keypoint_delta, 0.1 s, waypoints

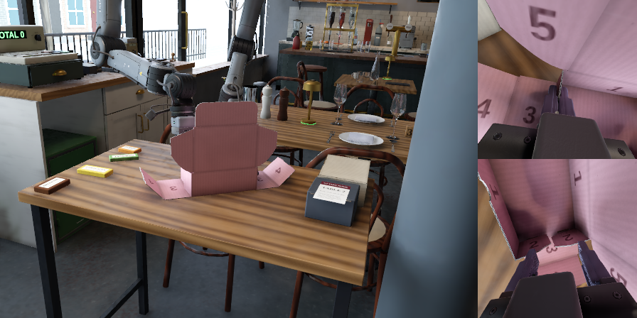R -135 397 1070, 9 97 -22, 35 -24 -90, 66. L 63 444 1109, 25 72 -65, -93 0 -36, 5. Camera 1305, 2 34 94, 100 -5 0

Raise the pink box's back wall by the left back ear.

R510511479481488553487523541 L499509508505500502495500499
